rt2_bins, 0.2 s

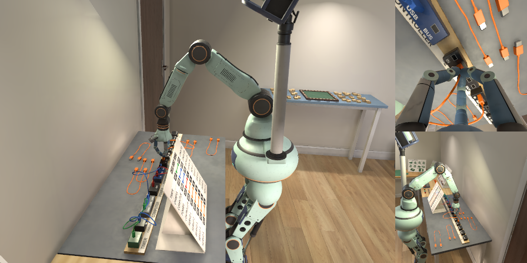R 469 -9 75, 0 1 -100, 50 -87 -1, 1, tips 0 -11 145, 6 3 144, -6 5 143. Base. Camera 201 1372 843, 6 -91 -41, -100 -8 4

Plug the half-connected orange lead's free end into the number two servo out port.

0 128 128 128 128 128 128 255 128 128 128 128 128 129 128 128 128 128 128 128
